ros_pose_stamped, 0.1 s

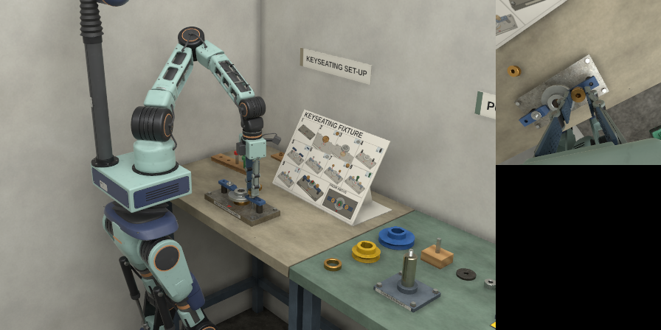R 305 -155 98, 0 0 -100, -27 -96 0, 31. Base. Camera -878 -1655 988, 56 73 -39, 79 -62 -1
pose: {position: {x: 0.3051, y: -0.1555, z: 0.0983}, orientation: {x: -0.991, y: 0.136, z: -0.001, w: 0.001}}
gripper: {position: 0.0311}
base: {forward: 0.0000, left: 0.0000, turn_left: 0.000}

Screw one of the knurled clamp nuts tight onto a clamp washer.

pose: {position: {x: 0.3071, y: -0.1547, z: 0.0973}, orientation: {x: -0.935, y: 0.355, z: -0.002, w: 0.000}}
gripper: {position: 0.0276}
